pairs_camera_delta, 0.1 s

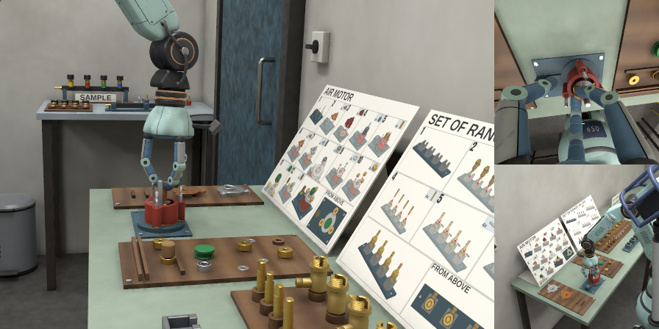R -158 36 1131, -8 99 11, -33 8 -94, 22, tips 0 -41 147, 7 3 145, -6 2 145. Base. Camera 364, 4 -98 -22

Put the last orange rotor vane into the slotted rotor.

position x=+0 y=-1 z=+0 rotation rx=-0.2 ry=-0.2 rz=+0.7 grip=-1 thumb thumb_x=+0 thumb_y=+1 thumb_z=+0 index index_x=-12 index_y=-1 index_z=-6 middle middle_x=+13 middle_y=-2 middle_z=-6 | base forward=+0 left=+0 turn_left=+0.0
